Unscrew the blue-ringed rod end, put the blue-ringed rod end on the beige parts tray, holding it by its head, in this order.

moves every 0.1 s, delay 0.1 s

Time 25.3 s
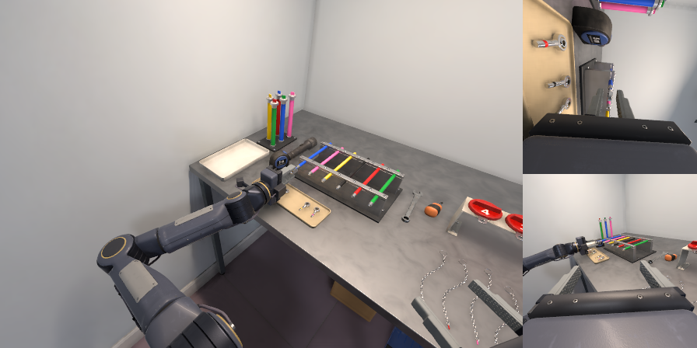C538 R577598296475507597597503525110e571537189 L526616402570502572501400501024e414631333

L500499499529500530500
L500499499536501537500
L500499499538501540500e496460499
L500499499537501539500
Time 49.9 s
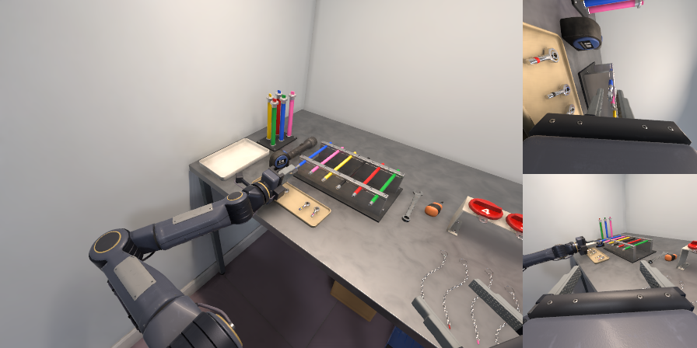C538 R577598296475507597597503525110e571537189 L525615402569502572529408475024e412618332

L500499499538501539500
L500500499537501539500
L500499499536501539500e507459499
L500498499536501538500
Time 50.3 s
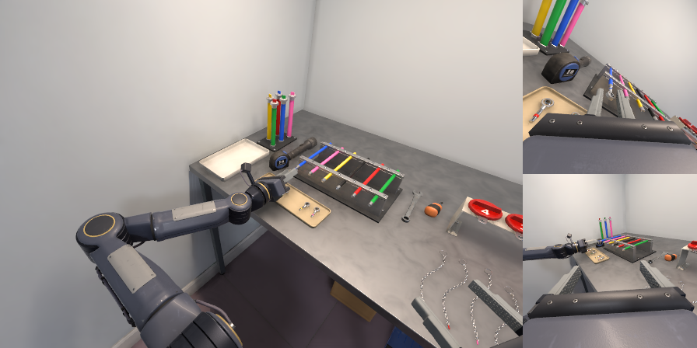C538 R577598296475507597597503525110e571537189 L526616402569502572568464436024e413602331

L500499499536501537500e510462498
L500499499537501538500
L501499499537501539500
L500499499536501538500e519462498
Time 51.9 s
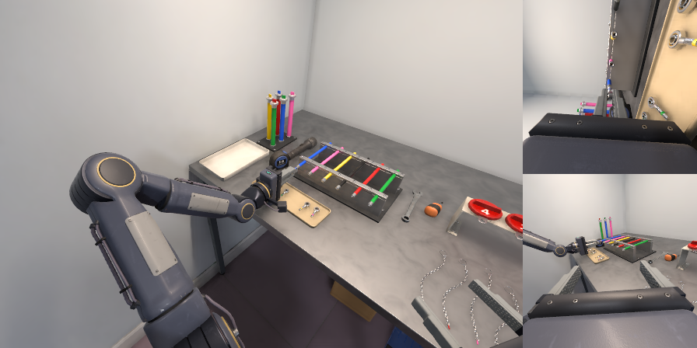C538 R577598296475507597597503525110e571537189 L526615402569502572499600499009e431567328

L500500499485500484500
L500500499471499470500e481522503
L500500499464499462500e477528503
L500500499462499460500
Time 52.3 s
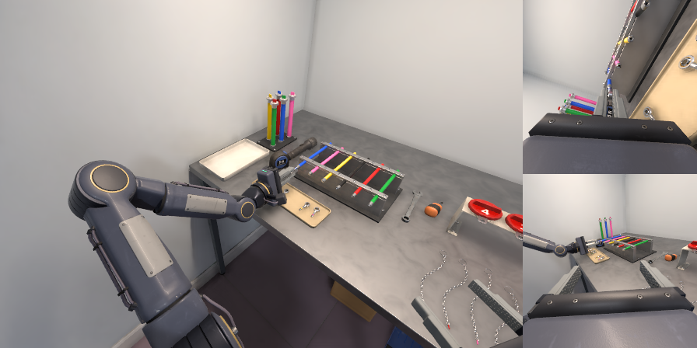C538 R577598296475507597597503525110e571537189 L526616402569502572533588466009e425575330

L500500499462499460500e476537503
L500500499462499461500
L500500499462499460500e482540503
L500500499463499460500
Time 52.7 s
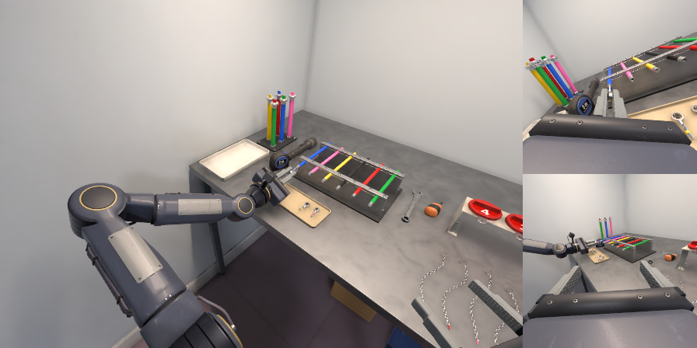C538 R577598296475507597597503525110e571537189 L526616402569502572569528433009e416590331

L500500499463499461500e488539502
L500500499463499461500
L500500499462499460500e492538501
L500500499462499460500
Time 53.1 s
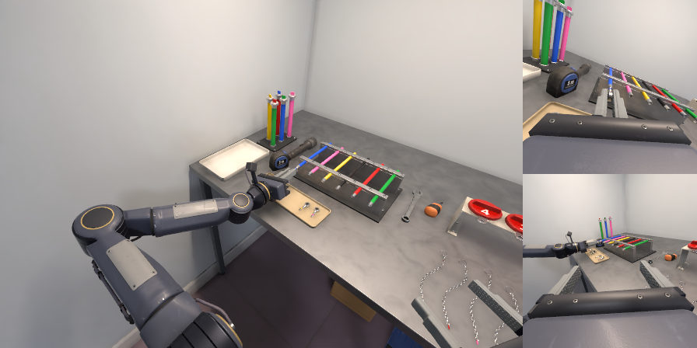C538 R577598296475507597597503525110e571537189 L526616402569502572564452440009e412607332

L500500499463499461500e499537501
L500500499463499461500
L500500499463499461500e503538501
L500500499465499463515
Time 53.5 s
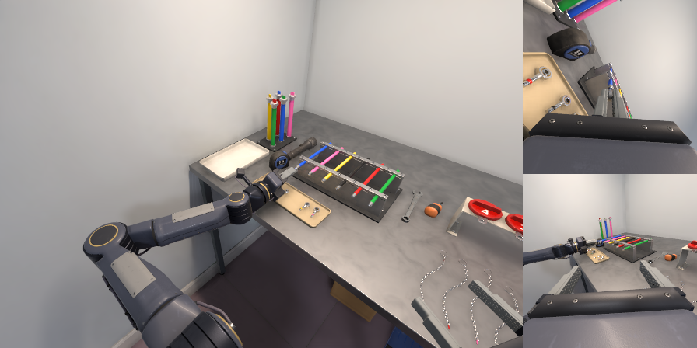C538 R577598296475507597597503525110e571537189 L525616402569502572521404482009e412623332

L500500499478500477500
L500499499492500492500
hold
hold
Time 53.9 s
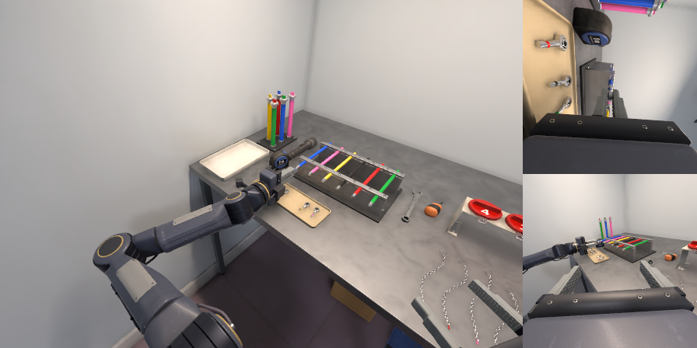C538 R577598296475507597597503525110e571537189 L525616402569502572501400502009e413629332

hold
hold
hold
L500499499503500503500
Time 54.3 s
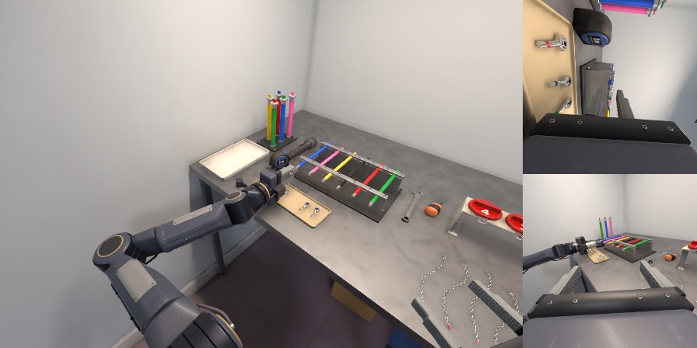C538 R577598296475507597597503525110e571537189 L525616402569502572501400502024e413628332

L500499499516500516500e497482500
L500499499529501530500
L500499498535501537500
L500499499537501539500
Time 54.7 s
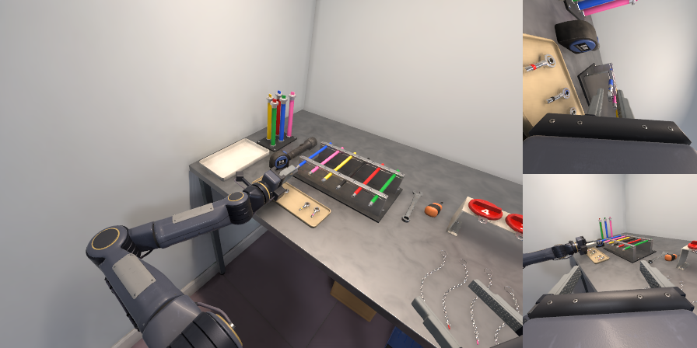C538 R577598296475507597597503525110e571537189 L525616402569502572536412468024e412618332

L500499499537501539500e501462499
L500499499537501539500
L500499498537501538500e505462498
L500499499536501538500
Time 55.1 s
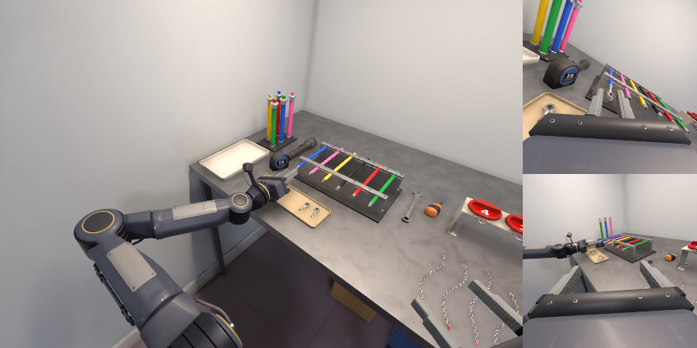C538 R577599296475507597597503525110e571537189 L525616402569502572570472434024e413602331

L500499499537501539500
L501499499537501539500
L500499499536501538500e515461497
L500499499537501539500
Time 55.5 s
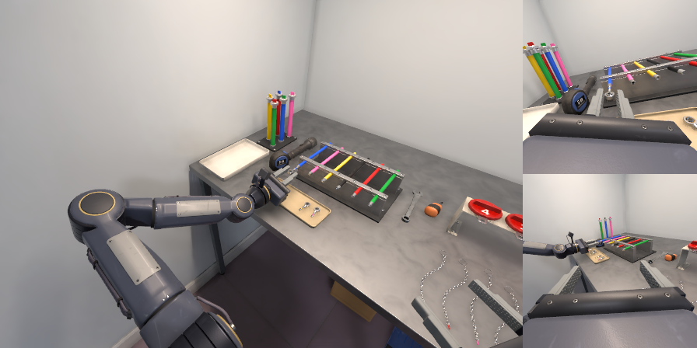C538 R577598296475507597597503525110e571537189 L526616402569502572563548439024e418586330

L500499499537501539500e521461497
L500499499536501538491
L500499499537501539500e525465496
L499499499534501536500
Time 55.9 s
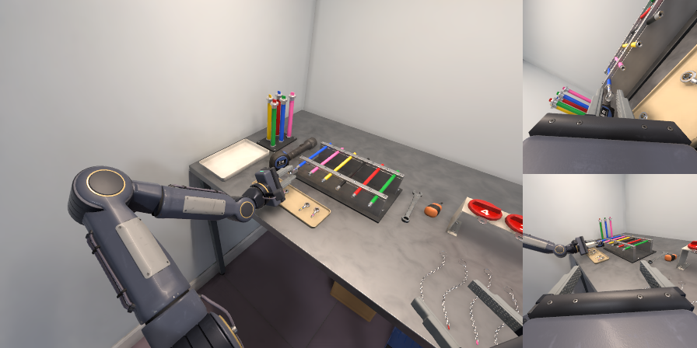C538 R577598296475507597597503525110e571537189 L526616401569502572518596480024e427571329

L500498499521500522500
L499499500508500509500
hold
L499499499500500500485
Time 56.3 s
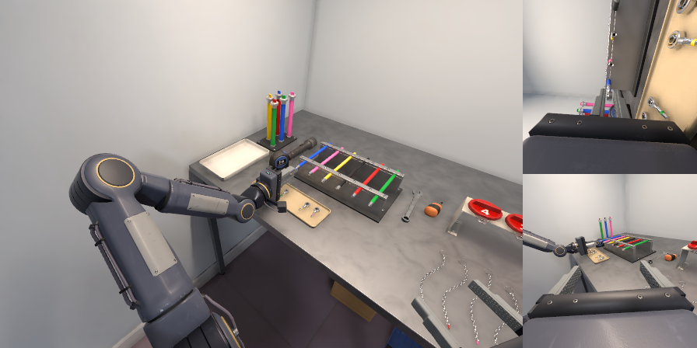C538 R577598296475507597597503525110e571537189 L525616402569502572498600499015e431567328

hold
hold
hold
L500500499497500497500
L500500499485500484500e493509502
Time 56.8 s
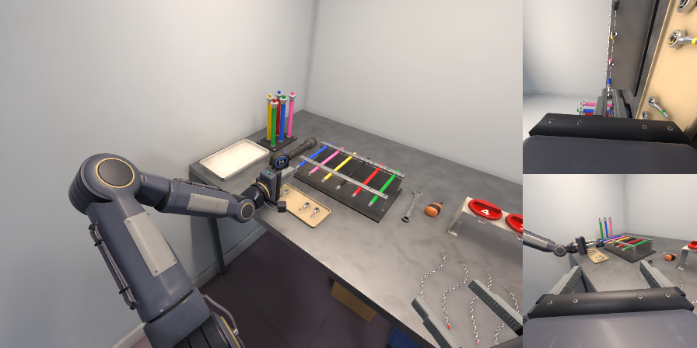C538 R577598296475507597597503525110e571537189 L525616402569502572499600498009e430568328

L500500499471499470500
L500500499464499462500
L500500499463499461500e476534503
L500499499463499460500
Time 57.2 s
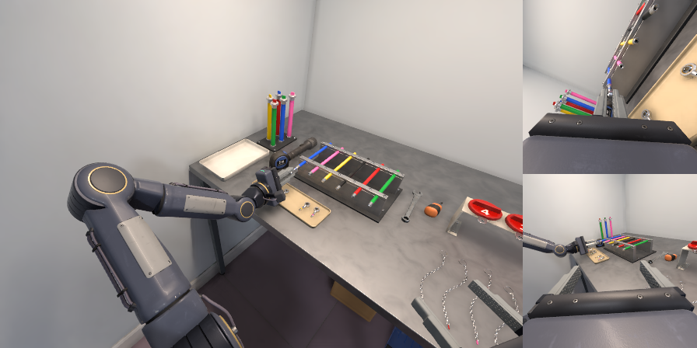C538 R577598296475507597597503525110e571537189 L525616402569502572540583460009e422578330

L500499499463499461500e481536503
L500499499462499461500
L500499499463499461500
L500499499463499460500e489540503
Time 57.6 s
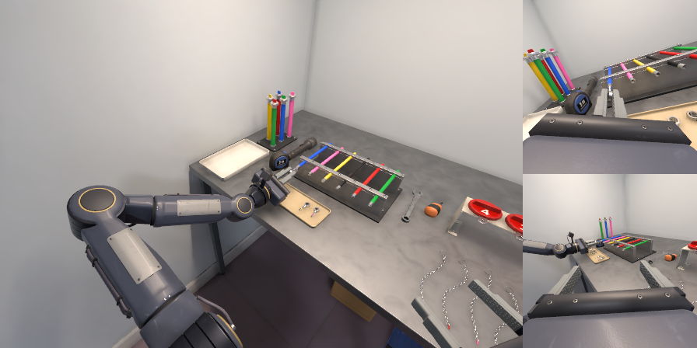C538 R577598296475507597597503525110e571537189 L525616402569503572570518431009e415594331

L500499499464499461500
L500499499464499461500
L500499499464499462500
L500499499463499462500e498535501
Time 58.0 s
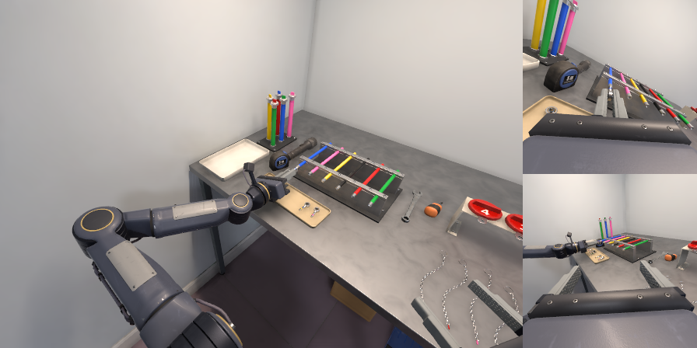C538 R577598296475507597597503525110e571537189 L525616401569502572560443444009e412611332

L500499499464499462500e500533501
L500499499464499462500
L500499499466499464500
L500499499478499477500
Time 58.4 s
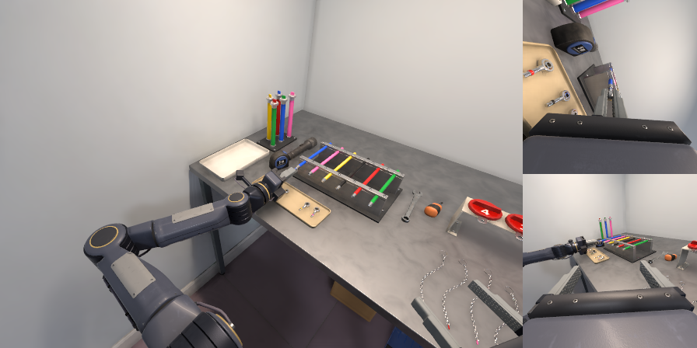C538 R577598296475507597597503525110e571537189 L525616401570502572514402489009e412625332

hold
hold
L500499499501500500515
hold
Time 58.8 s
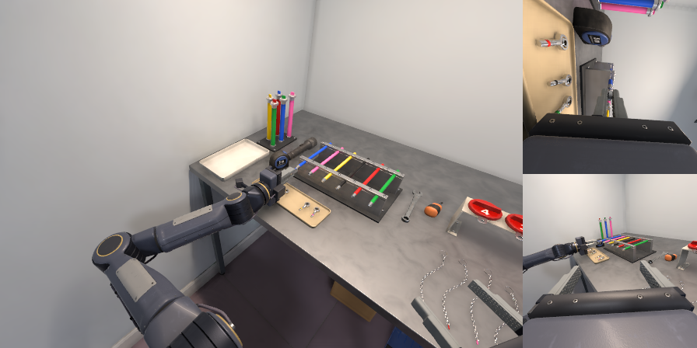C538 R577598296475507597597503525110e571537189 L525616401569502572501400502009e413628332

hold
L499500499500500501500
hold
L500499499
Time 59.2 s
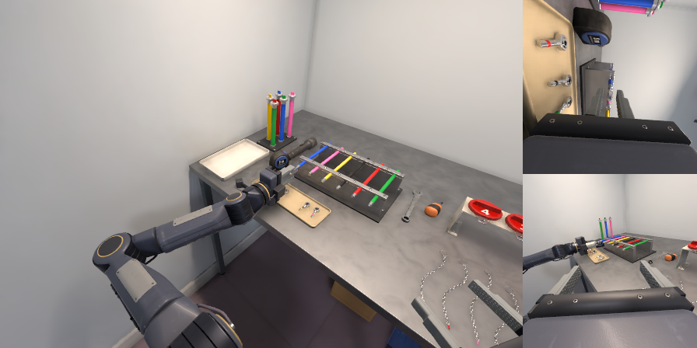C538 R577598296475507597597503525110e571537189 L525616401569502572501400502024e413628332

L501499499503500502500
L500499499515500515500
L500499499529501530500e497467500
L500498499535501538500
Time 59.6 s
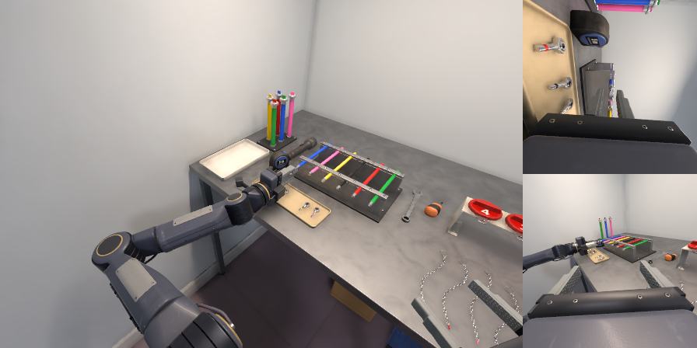C538 R577598296475507597597503525110e571537189 L525616401569502572515402487024e412622332

L500499499537501540500
L500499499537501538500
L500499499537501539500e504463499
L500499499537501539500
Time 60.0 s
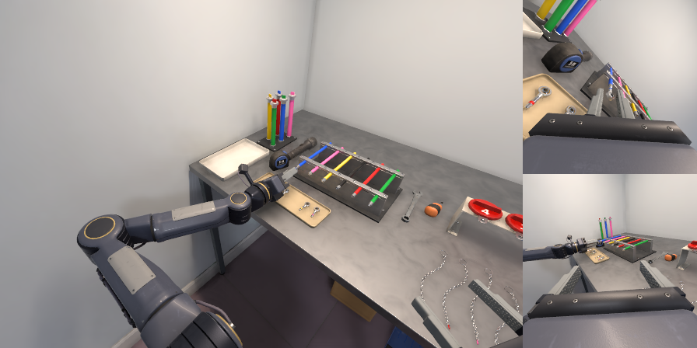C538 R577598296475507597597503525110e571537189 L525616402569502572561446443024e412606331

L500499499536501538500e507463498
L500499499536501538500e511461498
L501498499536501538500
L500499499537501539500e516461497
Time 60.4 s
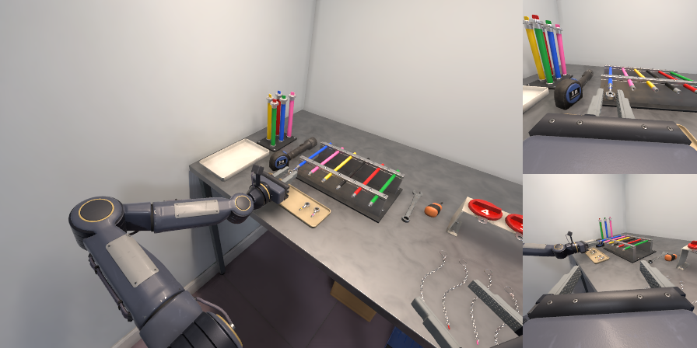C538 R577598296475507597597503525110e571537189 L525616401569502572570520432024e416590331

L500499499537501539500e519460497
L500499499536501538500
L500499499537501539491e523464497
L500500500537501539500e525466496
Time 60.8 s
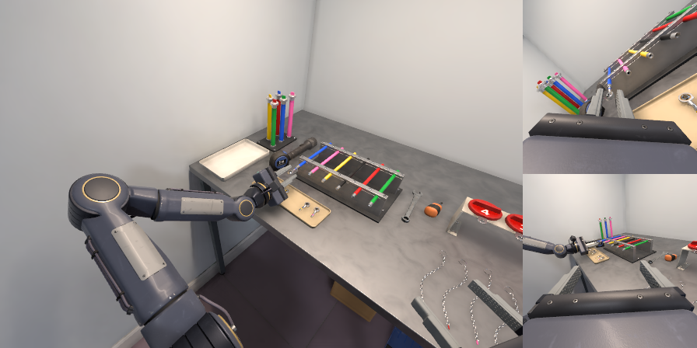C538 R577598296475507597597503525110e571537189 L525616402569502572538584461024e425574329

L500499499533501535500
L500498499521501523500
L499498499508500508500
hold
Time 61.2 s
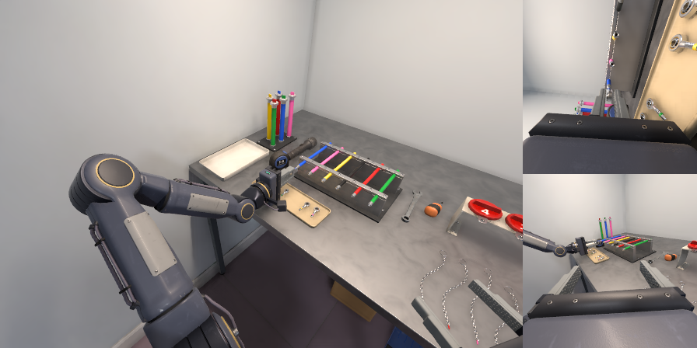C538 R577598296475507597597503525110e571537189 L526615402570502572499600498015e431567328

L500500499500500500485
hold
hold
hold
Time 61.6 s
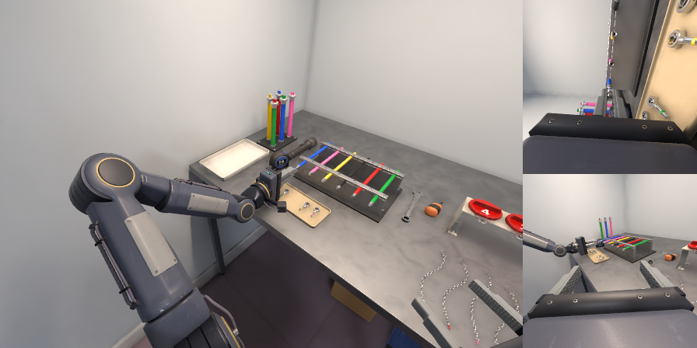C538 R577598296475507597597503525110e571537189 L525615402569502572498600499009e431567328

L500500499497500497500e501500501
L500500499484500483500
L500500499470499468500e482521503
L500500499463499461500
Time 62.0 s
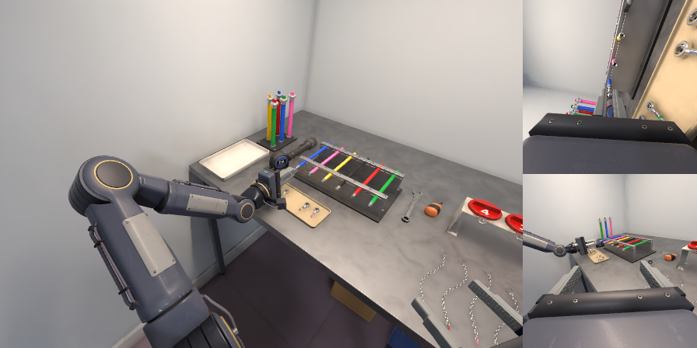C538 R577598296475507597597503525110e571537189 L525616402569501572521595478009e427571329

L500500499461499459500e476534503
L500500499461499459500
L500500499460499458500
L500499499461499459500e482541503
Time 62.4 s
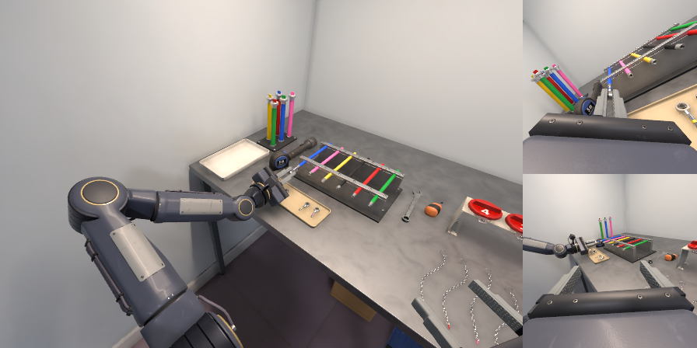C538 R577598296475507597597503525110e571537189 L525616402569502572565542437009e418587330

L500499499461499459500
L500499499461499459500e488540502
L500499499461499459500e491540502
L500499499462499459500e494540502
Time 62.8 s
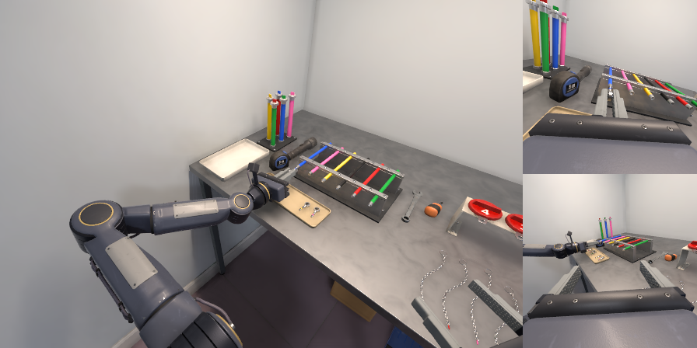C538 R577598296475507597597503525110e571537189 L525616401569502572568463436009e413603331

L500499499461499458500
L500499499462499460500e497538501
L500499499464499462518
L500499499477499476500
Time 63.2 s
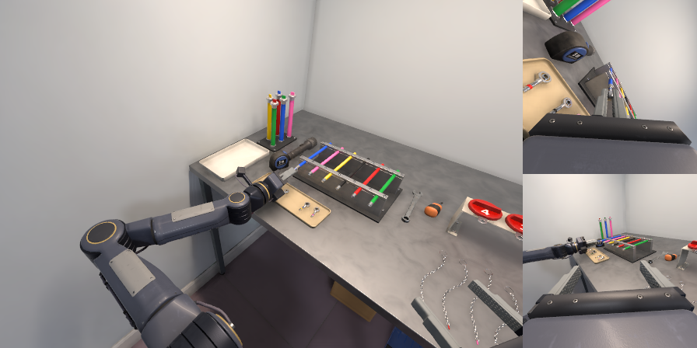C538 R577598296475507597597503525110e571537189 L525616401569502572528407476009e412619332

hold
L500499499499500499500
L500499499501500500500
hold
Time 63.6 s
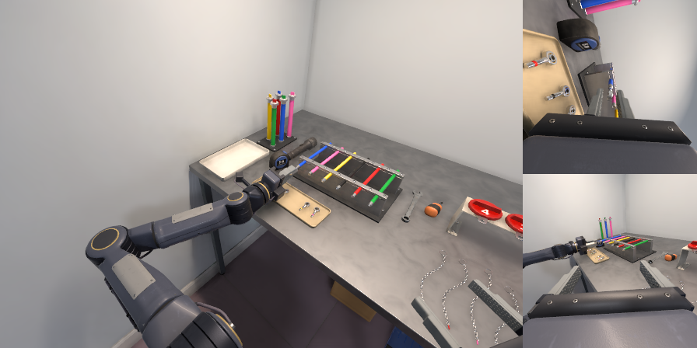C538 R577598296475507597597503525110e571537189 L525616401569502572520403483027e412622332

L500499499503500503500
L500499499516500517500e500479500
L500499499531501532500
L500499499539501541500
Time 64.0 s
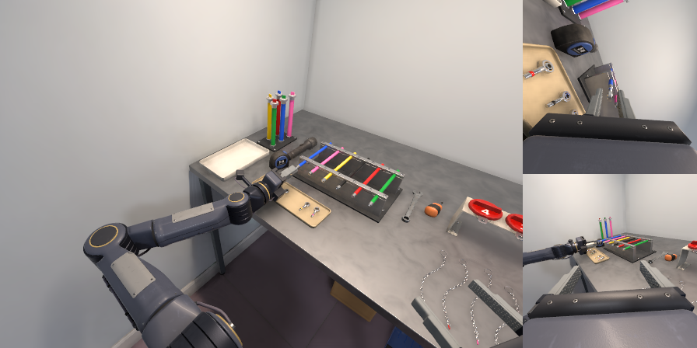C538 R577598296475507597597503525110e571537189 L525615401569502572541417462027e412615332

L500500499539501541500e503461499
L500499499540501542500
L500499499539501541500
L500499499539501541500e511458498
